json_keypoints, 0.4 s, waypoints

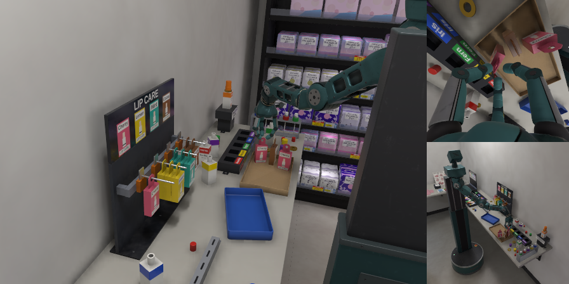R 523 400 134, 0 0 -100, -91 -41 0, 23, tips 0 -20 153, 17 10 153, -17 10 153. Base. Camera -860 232 708, 88 25 -41, 29 -96 5
{"arm": {"points": [523.2, 400.4, 254.4, 542.7, 408.7, 134.4, 503.1, 391.0, 134.5], "thumb": [0.0, -20.1, 152.8], "index": [17.2, 9.9, 152.7], "middle": [-17.3, 10.0, 152.6]}, "base": [0.0, 0.0, 0.000]}

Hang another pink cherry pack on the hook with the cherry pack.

{"arm": {"points": [523.7, 400.6, 243.7, 543.3, 409.1, 123.6, 504.0, 391.6, 123.7], "thumb": [0.0, -20.2, 152.8], "index": [17.4, 9.8, 152.6], "middle": [-17.1, 10.6, 152.5]}, "base": [0.3, 0.0, -0.001]}
